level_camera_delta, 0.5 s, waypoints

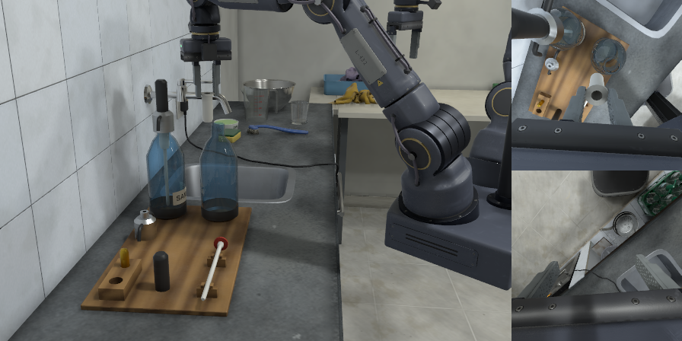R 409 195 1548, 0 100 0, -71 0 -70, 110. L -115 242 1277, 0 100 0, 95 0 30, 31. Base. Camera 587, 0 33 95, 100 0 0

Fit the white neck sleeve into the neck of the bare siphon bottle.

R500500500500500500500 L514485534501501500498 B500500500
